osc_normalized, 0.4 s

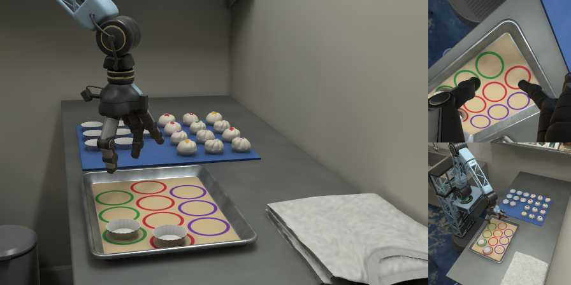R 507 -163 98, 2 1 -100, 62 78 2, 78, tips 0 -52 176, 30 124 157, 0 49 178, -30 121 161. Base. Camera 368 -1397 523, 26 92 -30, 96 -27 3

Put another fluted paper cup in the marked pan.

[0.076, 0.598, 0.001, 0.006, 0.000, 0.029, -0.04, 0.000, 0.000, 0.000, 0.000, 0.000, 0.000, 0.000, 0.000, 0.000, 0.000, -0.001, 0.001, 0.000, 0.000, 0.000]
